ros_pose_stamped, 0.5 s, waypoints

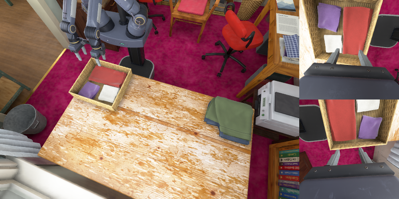R 442 -131 996, 14 2 -99, 99 1 14, 60. L 447 31 997, 15 -2 -99, -99 1 -15, 61. Base. Camera 984 611 1837, -38 -16 -91, -32 95 -4
right_pose: {position: {x: 0.4424, y: -0.1314, z: 0.9958}, orientation: {x: 0.702, y: 0.708, z: 0.058, w: 0.043}}
right_gripper: {position: 0.0603}
left_pose: {position: {x: 0.4473, y: 0.0306, z: 0.9966}, orientation: {x: -0.701, y: 0.709, z: -0.057, w: 0.045}}
left_gripper: {position: 0.0609}
base: {forward: 0.0000, left: 0.0000, turn_left: 0.000}

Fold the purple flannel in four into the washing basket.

right_pose: {position: {x: 0.3771, y: -0.1416, z: 1.0129}, orientation: {x: 0.705, y: 0.708, z: 0.038, w: 0.037}}
right_gripper: {position: 0.0904}
left_pose: {position: {x: 0.3803, y: 0.0635, z: 1.0132}, orientation: {x: -0.706, y: 0.706, z: -0.037, w: 0.038}}
left_gripper: {position: 0.0900}
